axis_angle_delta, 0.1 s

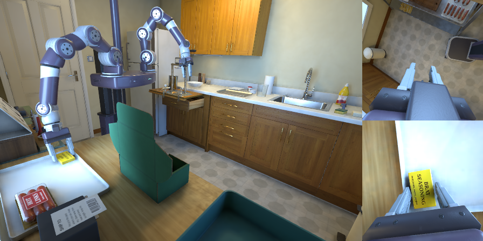R 122 -587 20, 33 -7 -94, -22 -98 0, 62. L 387 199 341, 28 -29 -91, -96 0 -29, 38. Base. Camera 896 -1006 469, -39 86 -34, 91 42 4

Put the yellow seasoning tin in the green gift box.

right position: -0.1 0.0 0.1; gripper: 2.2
left position: 0.0 0.0 0.0
base: 0.0 0.0 0.0
